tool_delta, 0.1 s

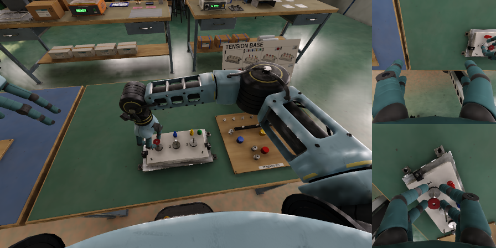R -133 468 256, 0 100 0, 33 0 94, 19, tips 19 -18 131, 19 17 131, -19 19 131, -19 -19 131. L -399 258 202, 0 100 0, 99 0 13, 112, tips 19 66 131, 19 -66 131, -19 -66 131, -19 66 131. Base. Camera 568, 0 82 58, 100 0 0

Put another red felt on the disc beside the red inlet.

R499501507500500500501t500500500i500500500m500491497r500511497 L500500500500500500500 B500500500
